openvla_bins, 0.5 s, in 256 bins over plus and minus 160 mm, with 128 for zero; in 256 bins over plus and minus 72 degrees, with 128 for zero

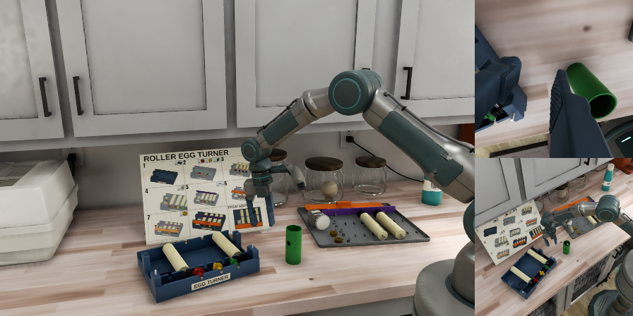R 105 209 1234, 18 96 20, 96 -12 -26, 40. Base. Camera 648, -2 -96 -26

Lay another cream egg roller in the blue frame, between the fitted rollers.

216 106 150 137 196 144 124 128 128 128
